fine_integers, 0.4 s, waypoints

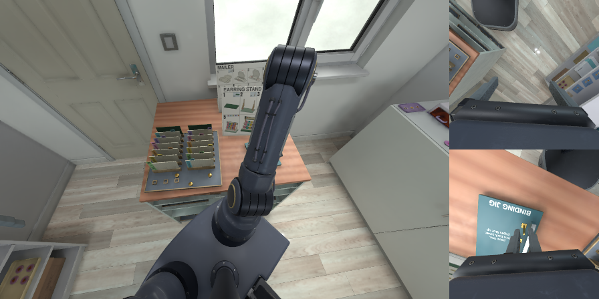R 174 -486 65, 0 0 -100, 21 98 0, 16. L 471 357 301, 0 0 -100, 0 100 0, 110. Base. Head -46 56. Camera 22 -52 756, 39 -40 -83, -72 -69 0
17359,-48627,6537,-3239,-31205,-6,1644,47120,35720,30084,0,-31397,-11,11000,0,0,0,-8030,9752

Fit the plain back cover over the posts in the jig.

21201,-47729,11042,-826,-31868,-138,1644,47099,35752,30080,1,-31408,1,11000,17,1,5,-8020,9749
